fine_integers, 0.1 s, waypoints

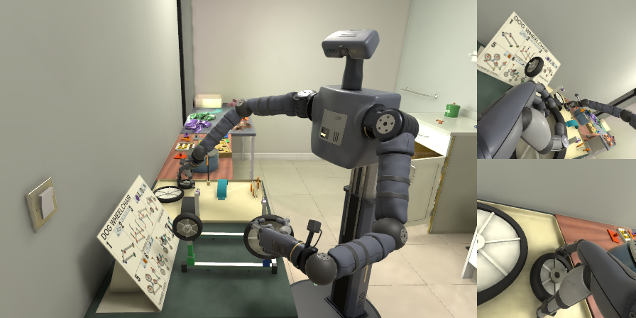R 516 -619 820, 0 0 -100, 39 -92 0, 96, tips 15 -12 123, 24 105 124, 6 105 126, -10 40 66, -22 39 60. L 501 196 1044, -45 -89 1, -89 45 1, 19, tips 17 -23 106, 17 -70 108, 6 -44 75, -10 -41 66, -22 -39 60. Base. Camera 939 869 1523, -41 -84 -35, -90 44 1
51591,-61879,82007,30775,6281,0,9600,1511,-1172,12314,2424,10523,12450,637,10543,12551,-968,4003,6612,-2151,3878,5985,50112,19629,104369,8600,-13802,8498,1874,1697,-2318,10631,1680,-7017,10797,644,-4366,7465,-978,-4061,6562,-2169,-3931,5955,0,0,0

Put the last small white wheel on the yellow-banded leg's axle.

51589,-61863,81742,30795,6327,32,8996,1509,-347,12407,2327,10137,12545,637,10150,12551,-973,4004,6612,-2133,3873,5987,50114,19637,104366,8565,-13811,8494,1936,1680,-2364,10650,1711,-7059,10811,646,-4368,7476,-983,-4064,6560,-2155,-3921,5959,1,0,3
